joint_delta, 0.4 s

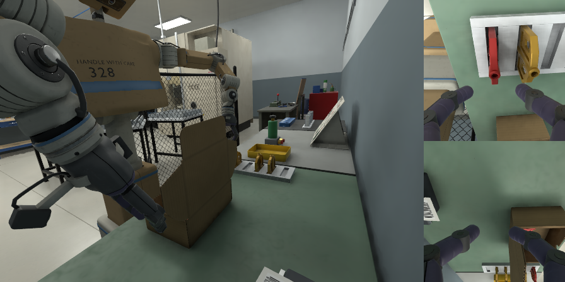R joints 91 21 -120 46 -52 42 -53, 521 -233 191, 0 42 -91, -100 0 0, 34, tips 0 -26 146, 0 25 147. L joints 86 78 -123 114 -42 0 -55, 265 371 116, 6 -34 -94, 99 9 3, 50, tips 0 34 146, 0 -33 147. Torso joints 678. Base. Camera 766 -368 377, -60 76 -26, 79 60 -8

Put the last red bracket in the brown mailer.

R500500500500500500500501t500500500i500500499 L446458490449558498478484t500491500i500511499 B500500500
